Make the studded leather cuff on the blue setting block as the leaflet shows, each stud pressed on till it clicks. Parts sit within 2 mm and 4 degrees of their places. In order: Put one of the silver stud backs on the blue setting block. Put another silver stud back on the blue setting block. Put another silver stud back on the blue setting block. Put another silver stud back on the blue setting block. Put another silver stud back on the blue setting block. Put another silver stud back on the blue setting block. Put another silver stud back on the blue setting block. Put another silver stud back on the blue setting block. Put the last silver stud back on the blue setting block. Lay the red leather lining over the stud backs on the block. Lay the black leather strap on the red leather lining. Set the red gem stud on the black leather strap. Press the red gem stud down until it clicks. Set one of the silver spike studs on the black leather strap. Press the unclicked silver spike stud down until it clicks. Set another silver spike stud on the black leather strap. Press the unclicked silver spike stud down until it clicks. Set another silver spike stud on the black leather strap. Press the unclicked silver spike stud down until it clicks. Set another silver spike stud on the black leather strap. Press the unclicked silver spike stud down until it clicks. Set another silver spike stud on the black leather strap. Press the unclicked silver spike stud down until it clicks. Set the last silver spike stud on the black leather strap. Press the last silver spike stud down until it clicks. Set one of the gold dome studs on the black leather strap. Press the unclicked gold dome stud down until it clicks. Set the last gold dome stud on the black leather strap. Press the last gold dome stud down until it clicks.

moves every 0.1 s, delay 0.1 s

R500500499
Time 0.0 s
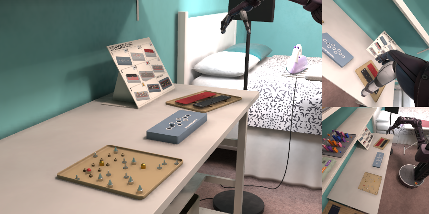C516 R570531630500600500407500538081t513490603i518589604m503590605r489590602l476588586e655511629

Rm500499500
Ri498500500m500484499r500491501l500498501
Ri496500500m500463488r500464495l502480506
Ri496500500m501453468r502446473l505455497
Ri497500500m502465463r502457456l506449473
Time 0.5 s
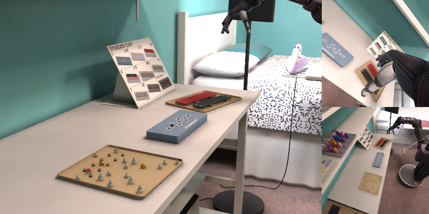C516 R570531630500600500407500538068t513490603i514589604m504552592r489553596l478565591e655511629

Rl503468461
Rm501496489l502490471
Rm500499494l501500488
Rt500501500i500499500r500500496l501500495
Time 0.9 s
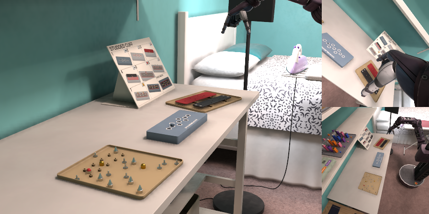C516 R570531630500600500407500538061t513489603i513589604m505537566r491533559l482533554e655511629

R502502496500499500500t500512501i500489501m500500497
R504508493500497500500t500514501i500485501
R507518488500494500500t500514501i500485501l500500499e510503513
R511529483500491500500t500512500i500487500e513508522
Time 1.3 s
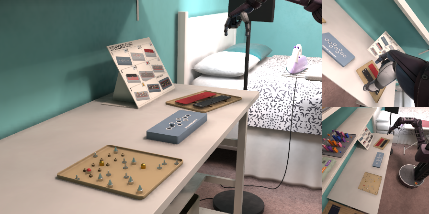C516 R571534628500600500406500535043t513501604i513576605m505537563r491533556l482533551e656511630

R514537478500489500500t500513500i500487500e512513528
R516542474500487500500t500512500i500488500e509517530
R516545472500486500500t500510500i500488500e506518528
R517546472500485500500t500508500i500490500e503520525
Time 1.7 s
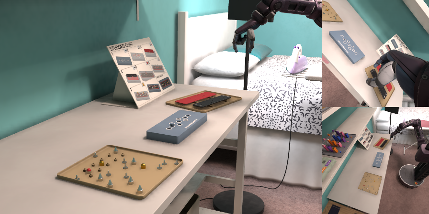C516 R578552618500600501401500516018t513517605i513559605m505536563r491533556l482533550e661517643

R517545473499485500500t500509500i500495500e500520522
R517546473499486499500t500503499i500495499r500501499
R516545473500486499500t501516495i502483494m500500498r500500498l500500498
R517546472500486500500t500504499i500495499m500500499r500500499l500500499
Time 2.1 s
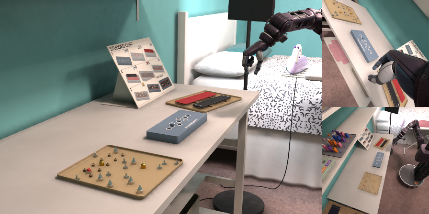C516 R585571607500600501400500496004t513526604i513548604m505537562r491534555l482533550e661524650

R517546472500485500500t501514495i502488495m500500498r500500498l500500499
R517545473499486500500t499494502i498508503m500500501r500500501l500500501e488509503
R516544474499486499500t500504499i500498499m500500499r500501500l501500500e485509501
R515541476500487499500t499494503i498509503m500500502r500500501l500500501e483510500
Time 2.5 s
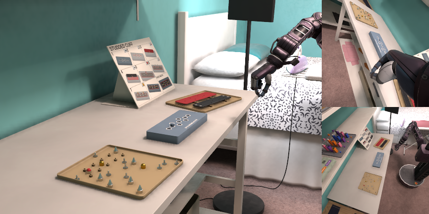C516 R591588597499600500402500478000t513531602i514545603m505537561r492533555l482533549e658527652

R512532481500490500500m500500501e484510499
R508521487500493500500i499507502r500500501
R504511492
hold
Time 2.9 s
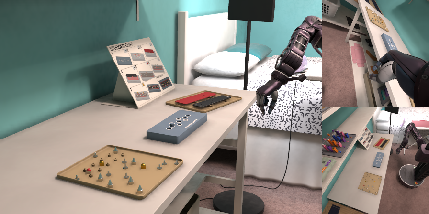C516 R595600590500600501406500465005t512527605i513552605m505537562r492534555l482533550e650531651

R501501499
hold
R500500499
hold
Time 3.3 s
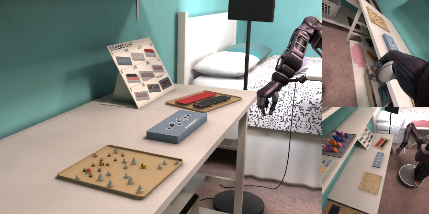C516 R595600590500600500406500465005t512526605i513552605m505537562r492534556l482533550e650531651

R500496499e501497500
R500490499e501491501
R500484499e501485501
R500479499e501480501
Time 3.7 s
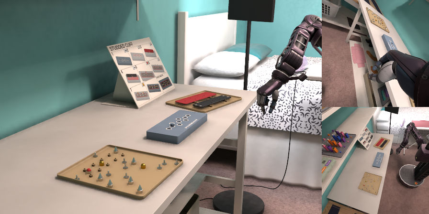C516 R595597590500600500406500465005t512526605i513552605m505537562r492534556l482533550e651528651

R500475499e503477500
R500475499e503477500
R500478499e502479501
R500480499e500480501
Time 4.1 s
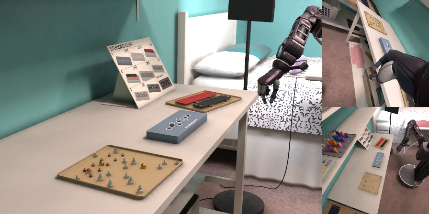C516 R595588590500600500406500465005t512526605i513552605m505537562r492534556l482533550e651521651

R500480499e500480501
R500479499e501479501
R500479499e501479501
R500479499e501480501
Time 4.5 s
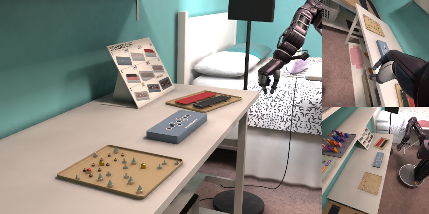C516 R595579590500600500406500465005t512526605i513552605m505537562r492534556l482533550e651512651

R500480499e500480501
R500480499e500479501
R500480499e500479500
R500480499e500480500
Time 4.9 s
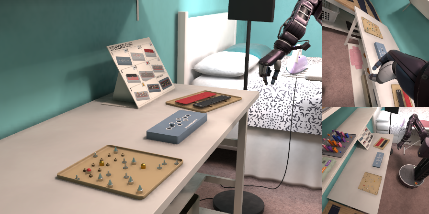C516 R595571590500600500406500465005t512526605i513552605m505537562r492534556l482533550e651503651

R500479499e501480501
R500479499e501480501
R500480499e500480501
R500481498e499479501
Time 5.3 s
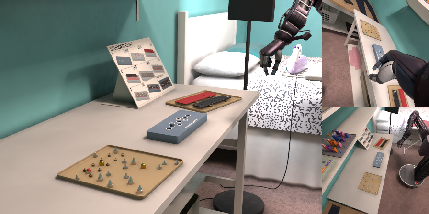C516 R595561590500600500406500465005t512526605i513552605m505537562r492534556l482533550e651493651

R500483498e498480501
R500489499e498485501
R501495499
hold
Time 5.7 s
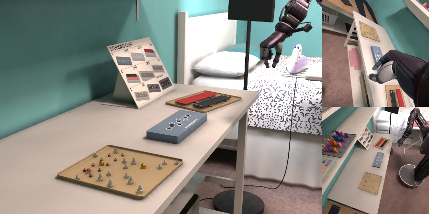C516 R595556590500600500406500465005t512526605i513552605m505537562r492534556l482533550e650487651

hold
hold
hold
hold
B505501505
